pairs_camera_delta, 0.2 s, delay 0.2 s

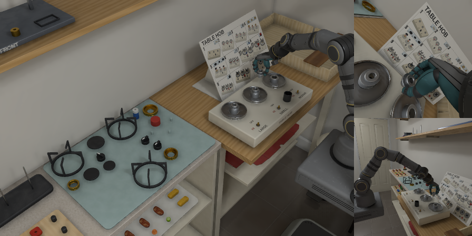R 375 -208 1747, 2 74 67, -71 -46 53, 32, tips 13 15 104, 17 61 105, 3 59 105. Base. Camera 1159, -3 -75 -66

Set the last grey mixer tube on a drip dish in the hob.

position x=+0 y=+0 z=+0 rotation rx=+0.0 ry=+0.1 rz=-0.1 grip=-15 thumb thumb_x=+0 thumb_y=+12 thumb_z=-2 index index_x=+0 index_y=-8 index_z=-1 middle middle_x=+0 middle_y=-5 middle_z=-1 | base forward=-22 left=-71 turn_left=+0.1
